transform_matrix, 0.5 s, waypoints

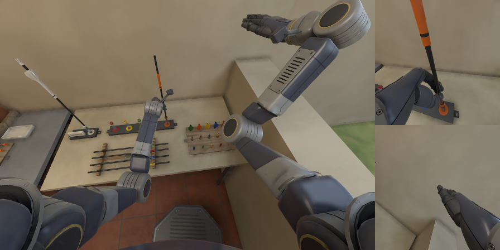R 624 -208 550, 44 16 -88, 83 30 47, 28, tips 55 104 74, 26 140 101, 5 153 102, -18 145 97, -40 123 85. L 671 161 182, 36 -32 -88, -74 -67 -6, 2, tips 15 -38 124, 24 -54 125, 7 -56 126, -10 -40 59, -21 -38 55. Base. Camera 108 3 789, 59 2 -81, 4 -100 0
right matrix: -0.343 0.830 0.440 0.624 0.939 0.301 0.165 -0.208 0.004 0.470 -0.883 0.550; gripper: 0.028; thumb: 0.055 0.104 0.074; index: 0.026 0.140 0.101; middle: 0.005 0.153 0.102; ring: -0.018 0.145 0.097; little: -0.040 0.123 0.085
left matrix: 0.573 -0.738 0.355 0.671 -0.670 -0.672 -0.315 0.161 0.471 -0.057 -0.880 0.182; gripper: 0.002; thumb: 0.015 -0.038 0.124; index: 0.024 -0.054 0.125; middle: 0.007 -0.056 0.126; ring: -0.010 -0.040 0.059; little: -0.021 -0.038 0.055
base: 0.000 0.000 0.000

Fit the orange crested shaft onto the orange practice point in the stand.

right matrix: -0.340 0.831 0.440 0.622 0.941 0.299 0.161 -0.196 0.003 0.468 -0.883 0.547; thumb: 0.056 0.104 0.074; index: 0.026 0.143 0.097
left matrix: 0.573 -0.738 0.355 0.660 -0.670 -0.672 -0.315 0.171 0.471 -0.057 -0.880 0.181; gripper: 0.021; thumb: 0.015 -0.029 0.124; index: 0.025 -0.065 0.125; middle: 0.007 -0.066 0.126; ring: -0.010 -0.040 0.062; little: -0.021 -0.039 0.057
base: -0.001 0.000 0.000
